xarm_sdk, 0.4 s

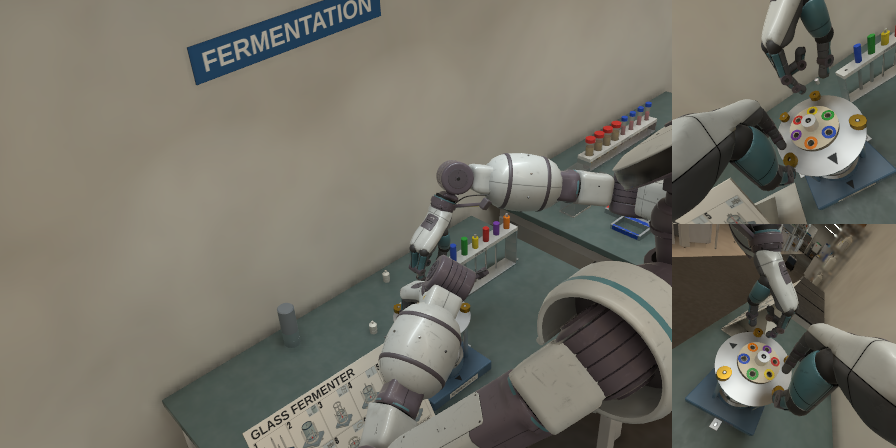R 658 -21 263, 0 2 -100, -4 100 2, 19, tips 21 31 153, 22 86 154, 9 55 93. L 560 104 226, 1 1 -100, -100 1 -1, 18, tips 21 -31 153, 23 -85 155, 9 -54 92. Base. Camera -386 929 1378, 70 -46 -55, -61 -78 -12
right.set_servo_cartesian([657.6, -21.0, 263.4, 179.1, 0.1, -177.8])
right.set_gripper_position(137)
right.move_thumb(21.2, 30.6, 153.0)
right.move_index(22.4, 85.7, 154.5)
right.move_middle(8.7, 54.6, 93.0)
left.set_servo_cartesian([560.3, 104.0, 226.4, -179.3, 0.6, -90.4])
left.set_gripper_position(132)
left.move_thumb(21.3, -31.0, 153.4)
left.move_index(22.7, -85.5, 154.7)
left.move_middle(8.9, -54.3, 92.5)
base.move(0.0, 0.0, 0.0)

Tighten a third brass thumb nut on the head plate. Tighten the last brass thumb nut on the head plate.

right.set_servo_cartesian([670.7, -17.8, 242.5, 179.2, 0.0, -162.3])
right.set_gripper_position(134)
right.move_thumb(21.1, 30.5, 152.8)
right.move_index(22.0, 85.6, 154.4)
right.move_middle(8.7, 54.7, 93.3)
left.set_servo_cartesian([559.3, 104.0, 213.4, -179.3, 0.7, -90.5])
left.set_gripper_position(130)
left.move_thumb(21.1, -30.8, 153.4)
left.move_index(22.0, -85.0, 155.2)
left.move_middle(8.9, -54.4, 92.6)
